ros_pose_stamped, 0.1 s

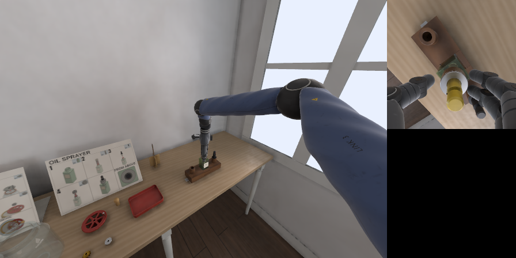R 860 184 156, 0 -1 -100, 98 21 0, 59, tips 0 -41 177, 15 40 178, -15 40 178. Base. Camera 146 27 715, 85 28 -44, 31 -95 0
pose: {position: {x: 0.8604, y: 0.1841, z: 0.1555}, orientation: {x: 0.628, y: 0.778, z: -0.002, w: 0.003}}
gripper: {position: 0.0591}
thumb: {thumb_x: 0.0000, thumb_y: -0.0414, thumb_z: 0.1769}
index: {index_x: 0.0152, index_y: 0.0401, index_z: 0.1784}
middle: {middle_x: -0.0152, middle_y: 0.0401, middle_z: 0.1784}
base: {forward: 0.0000, left: 0.0000, turn_left: 0.000}

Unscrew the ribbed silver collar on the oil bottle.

pose: {position: {x: 0.8605, y: 0.1840, z: 0.1562}, orientation: {x: 0.628, y: 0.778, z: -0.001, w: 0.004}}
gripper: {position: 0.0585}
thumb: {thumb_x: 0.0000, thumb_y: -0.0396, thumb_z: 0.1769}
index: {index_x: 0.0152, index_y: 0.0378, index_z: 0.1784}
middle: {middle_x: -0.0152, middle_y: 0.0378, middle_z: 0.1784}
base: {forward: -0.0001, left: 0.0000, turn_left: 0.000}
